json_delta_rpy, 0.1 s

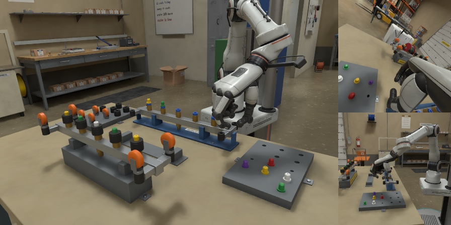R 543 400 110, 8 -3 -100, 97 -22 8, 12, tips 24 43 154, 25 91 156, 9 62 105, -14 57 93, -31 55 84. Base. Camera 1085 815 402, -56 -76 -33, -79 61 -5

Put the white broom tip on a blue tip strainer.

{"arm": {"position": {"x": -0.1, "y": 23.4, "z": -3.9}}}
